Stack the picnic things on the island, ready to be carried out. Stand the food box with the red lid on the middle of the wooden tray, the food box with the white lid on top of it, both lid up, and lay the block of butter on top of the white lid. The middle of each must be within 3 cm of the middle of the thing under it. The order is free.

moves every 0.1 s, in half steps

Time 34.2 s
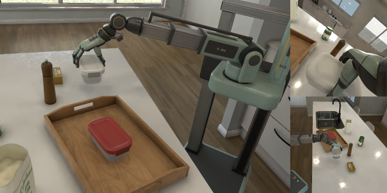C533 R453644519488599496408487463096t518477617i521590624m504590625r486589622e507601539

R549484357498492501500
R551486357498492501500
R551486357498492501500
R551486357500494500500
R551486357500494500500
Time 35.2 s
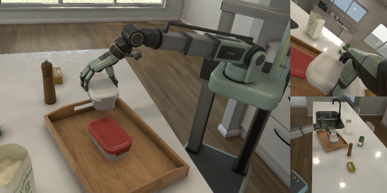C533 R472639466488599495411487456096t518477617i521590624m504590625r486589622e522597496

R551488355498492499500
R549492357
R548496368499492498500
R544500382500492500500
R535508403
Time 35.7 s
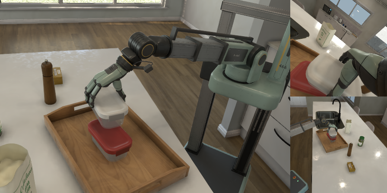C533 R481637440489599494413487452096t518477617i521590624m504590625r486589622e528596474

R526514424
R517516451
R509516473
R504510486498498499500
hold
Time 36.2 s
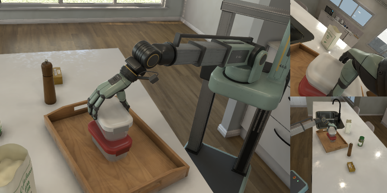C533 R484640430489599494414487451096t518477617i521590624m504590625r486589622e530598466

hold
R500500500500500500500
hold
hold
R500500500
R498514501500502500500
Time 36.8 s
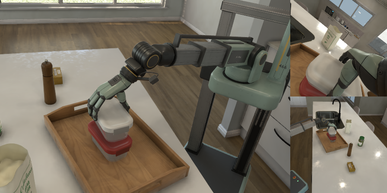C533 R484641430489599493414487450096t518477617i521590624m504590625r486589622e530599466

R497528503
R497534503
R499532502500502500500
R500522500
hold
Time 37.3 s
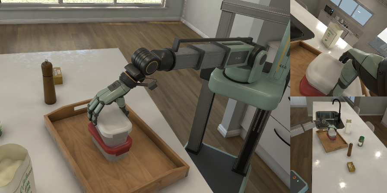C533 R484646430489599493414487451096t518477617i521590624m504590625r486589622e530603466

hold
hold
Rt500501500i499498501m500510500r500508500
Ri499501501r500510499
Rm501510500r501510499
Ri500500501m500510499r500510498
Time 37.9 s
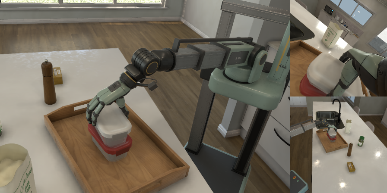C533 R484646430489599494414487451096t518478617i521593625m504601626r487599621e530604466

Ri501500501m500508499r500505500
Ri501501500m500506499
Ri502503500m500504500r499501501
hold
Ri500504500r499503500
Ri499504499r500503500
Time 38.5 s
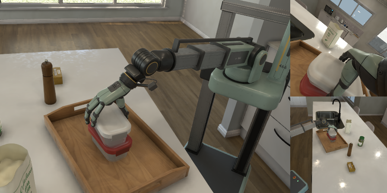C533 R484647430489599493414487451096t518478617i523598625m504610625r486605622e530604466

Ri499504499r500503500
Ri500504499r500503500
Ri500502500
Ri500501500
Ri500501500
Ri500502500
hold
R499500502i500503499
Ri500503499
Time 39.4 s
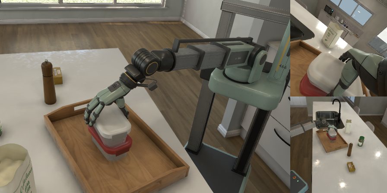C533 R484647430489599493414487451096t518478617i522605624m504610625r486609622e530604466

Ri500503499
hold
hold
R505484503
R510466506
R510436506
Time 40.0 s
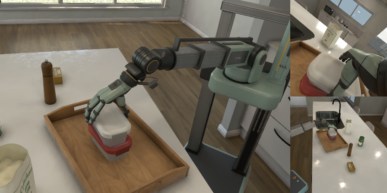C533 R485644431489599493414487451096t518478617i522608623m504610625r486609622e531603467

R505410505r501500499
R497384511
R487366520
R474362541r501501500
R457370562502500499500
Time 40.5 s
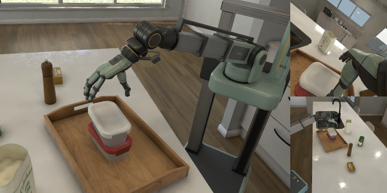C533 R483622435489599493414487451096t518478617i522608623m504610625r487610621e530585469

R440394588501502498500
R426422606
R416456621501504498500
R412480629501504498500
R410498631503504497500
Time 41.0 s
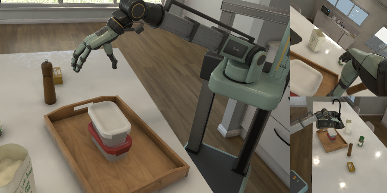C533 R469610455490599494413489453096t518478617i522608623m504610625r487610621e518572484

R409506634503504497500
R409508634503504497500
R409508634
R409508634501504498500
R409508634501504498500
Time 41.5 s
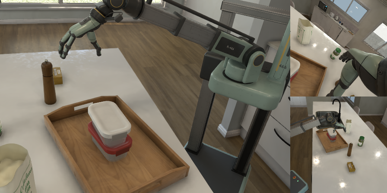C533 R452612480492600496411491455096t518478617i522608623m504610625r487610621e502572505

R409510634503504495500
R409510634
R409510634
R411510633501504498500
R411508633501504498500
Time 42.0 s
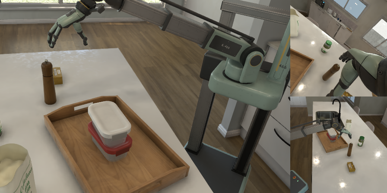C533 R435614506495600497410494456096t518478617i522608623m504610625r487610621e485573525

R411510633503504497500
R410512631503504497500
R410522629
R414542624501504498500
R422566615501504498500
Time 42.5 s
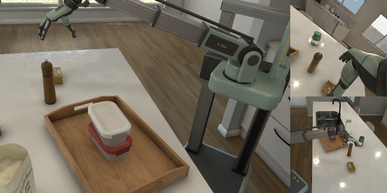C533 R418618530497600498409496458096t518478617i522608623m504610625r487610621e469575546

R434594598503504497500
R446616580
R459636559503504497500
R471644544
R481642528501504498500
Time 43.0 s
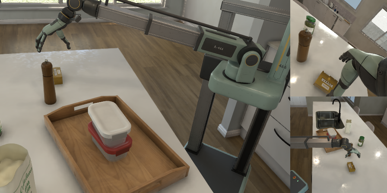C533 R409641544499600499408498460096t518478617i522608623m504610625r487610621e458593558

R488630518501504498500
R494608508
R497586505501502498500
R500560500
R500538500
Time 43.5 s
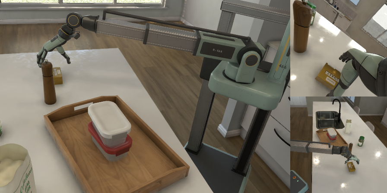C533 R408660546500600500408500462096t518478617i522608623m504610625r487610621e456611560

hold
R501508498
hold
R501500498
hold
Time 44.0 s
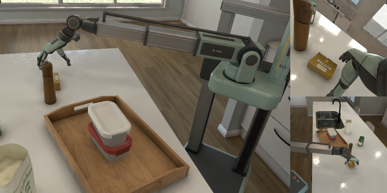C533 R408662546500600500408500462096t518478617i522608623m504610625r487610621e456613560

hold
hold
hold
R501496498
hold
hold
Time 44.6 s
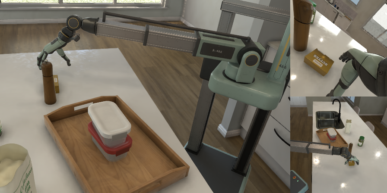C533 R408662546500600500408500462096t518478617i522608623m504610625r487610621e456613560

R503498474502502499500t499503502i499504497m500503497r500503497
R504500449502506499500
R507504413500508500500t498503502
R509512393500510500500t498501501
R509526398500508500500
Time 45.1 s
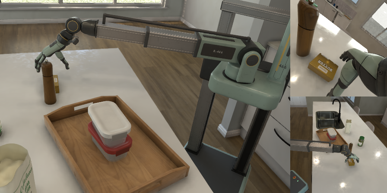C533 R408663537501600500406501465096t516481620i521612620m504613622r487613618e457613551

R506540419500508500500
R504552449500506500500
R503558474
R501552489
R501542496
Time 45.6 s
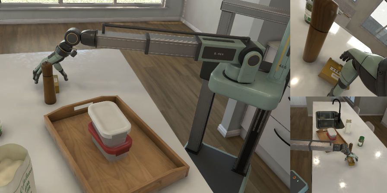C533 R409672526501600500405501468096t515481620i521612620m504613622r487613618e459621541

R501528498
hold
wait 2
R500498500
hold
hold
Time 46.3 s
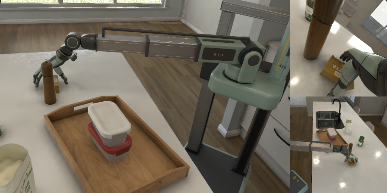C533 R409675526501600500405501468096t515481620i521612620m504613622r487613618e459625541

hold
Rt500505503i500498502m500496502r500497502
Rt500508504i500495504m500493504r500493504
Rt500511504i500491504m500490503r500490503
Rt500512503i500489504m500489502r500489502
Rt500511501i500489502m500489500r500489500
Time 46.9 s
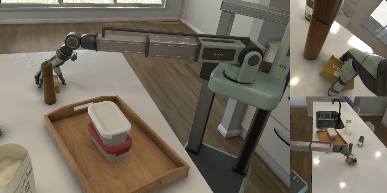C533 R409675526501600500405501468091t515494625i521599626m504601626r487601622e459625541

Rt500506501i500492500m500489500r500490500
Rt500501500i500495499m500489500r500489500
Rt500499500i500509498m500489500r500489500
Rt500504500m500489500r500489500
Rt500508500m500489500r500489500
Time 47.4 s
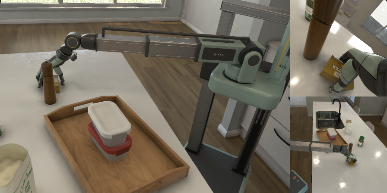C533 R409675526501600500405501468079t515499625i521603625m504585626r487585621e459625541

Rt500510500m500501500r500489500
Rt500510500r500488500
Rt500498500i500501500m500499500r500507500
Rt500505500i500498501m500494499
Rt500512500i500494502m500491499
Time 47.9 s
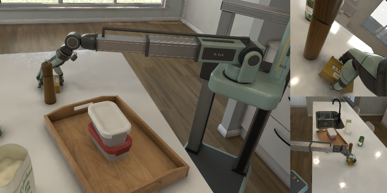C533 R409675526501600500405501468072t516505625i521601626m504581625r487585622e459625541

Rt500517500i500491502m500493499
Rt500514500r500499500
Rt499514499i500495501m500491499r500497500
Rm500489498
Ri500497500r500498500
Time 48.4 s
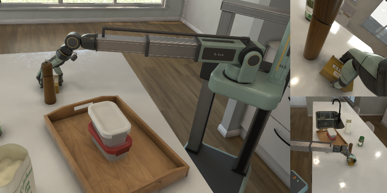C533 R409675526500600500405500468063t516509625i521592628m504583626r487584622e459625541

R499490498m500488498r500497500
R499476498t499513499i500498500
R506454500
R520430505t498514499i500499500m501486498r500498500
R546412514
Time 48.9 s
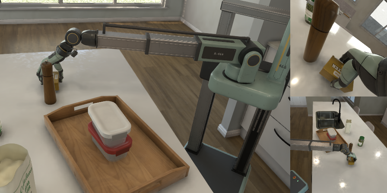C533 R410669527501600500405501468061t516509625i521589628m503582626r487582622e459620541

R576406526
R605406535500498500500
R625414538500496500500
R633420523500494500500
R636424495
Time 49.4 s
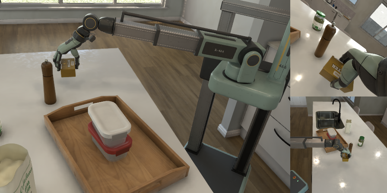C533 R430653532500600500406500467061t516509625i521589628m503582626r487582622e477606546

R628428462500494500500
R619434427
R605442400502494499500
R591450379
R578456366500494500500
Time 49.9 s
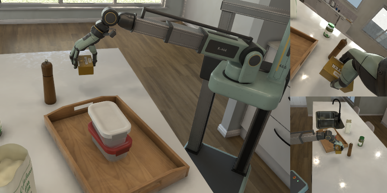C533 R451642518500600501407500464061t516509625i521589628m503582626r487582622e498597537

R570462358500494500500
R565466355
R560466352500494500500
R560466352499494498500t497514499m501486497r500499500
R560468350499494498500
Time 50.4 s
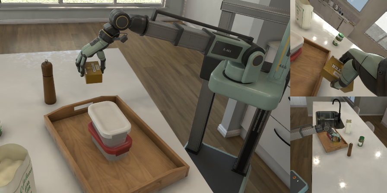C533 R463636490500600501408500460061t516509625i521589628m504582626r487582622e509592515

R558468353499494498500
R558470353498494501500
R558472353498494501500
R560476352498494501500
R560480352500494500500
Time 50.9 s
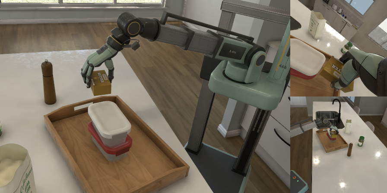C533 R474631463500600500410500457061t515509625i521589628m504582626r487582622e517587492

R560484350
R555488358500494500500
R552494369
R545500388498494499500
R537510411
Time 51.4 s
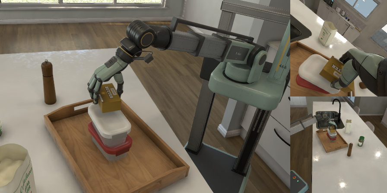C533 R484630438500600500411500454061t515509625i521589628m504582626r487582622e525586470

R525514435
R515516458500498500500
R509512479
R504508491
hold
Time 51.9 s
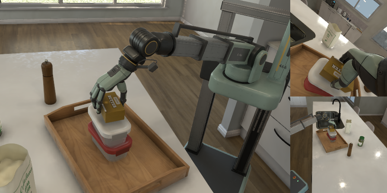C533 R487633431500600500412500453061t515509625i521589628m504582626r487582622e527588463

hold
hold
R500496500
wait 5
R497512503500492500500
R493526506500486500500
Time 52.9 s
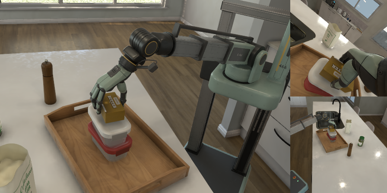C533 R487633431500600500412500453061t515509625i521589628m504582626r487582622e527588463

R493534506500486500500
R497532503
Rt499514499m501486496
R500510500500498500500
hold
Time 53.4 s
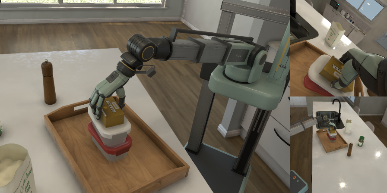C533 R486638431500600500415500447061t515509625i521589628m504582626r487582622e526593465

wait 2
Rt499511499m501490498r499500500
R500498500t500504500m500497500r499500500
R500496500t500499500m500501500r500501500
Ri500501500
R500494500i500502500r501501500
R500492500t500499500m500501500r500502500
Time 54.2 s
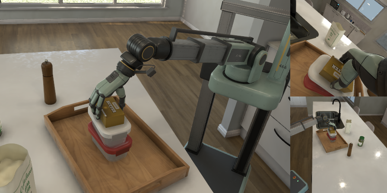C533 R486638431500600500415500447065t516507625i521590628m504584626r487583622e526593465

R500480500t500497500i500503500m500502500r500504500
R500464500t500491500i500509499m500508500r500509500
R500438500t499488499i500516495m500515499r500514500
R505416503t499489499i500516494m500515499r500515500
R520402513
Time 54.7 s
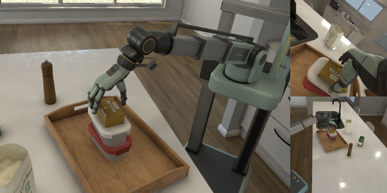C533 R486631432500600500415500447091t515495624i521605624m504597625r487597622e526587465

R538402523i500505498
R550418531i500501500
R555438534i500499501
R542462525i500497502
hold
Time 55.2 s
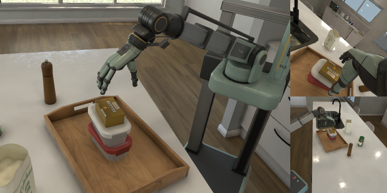C533 R494616437500600500415500447096t515492624i521609623m504601625r487602622e533574469

Ri500497501
Ri500497501
Ri500497501
hold
Ri500497501
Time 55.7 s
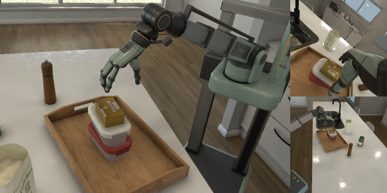C533 R495615437500600500415500447095t515492624i521604625m504601625r487602622e534573470

hold
Ri500497500
Ri500498500
hold
hold
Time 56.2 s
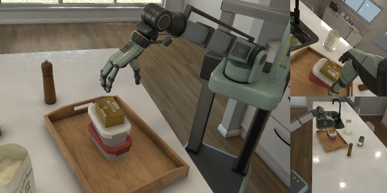C533 R495615437500600500415500447094t515492624i520601625m504601625r487602622e534573470

done
